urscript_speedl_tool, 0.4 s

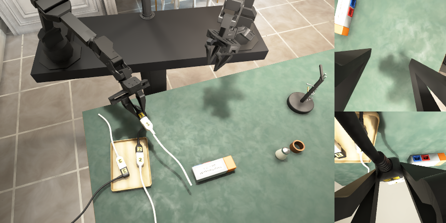R -104 691 416, 38 74 -56, 81 2 58, 25. L 161 576 545, -19 91 -37, -33 30 89, 46. Camera 1644, 0 85 52, 100 1 0

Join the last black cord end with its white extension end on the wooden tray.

speedl(in_tool([0.031, -0.194, 0.129, 0.45, -0.21, 0.61]), a=5) # right
rq_move(177) # right
speedl(in_tool([-0.001, -0.001, 0.000, 0.00, 0.00, 0.00]), a=5) # left
rq_move(79) # left
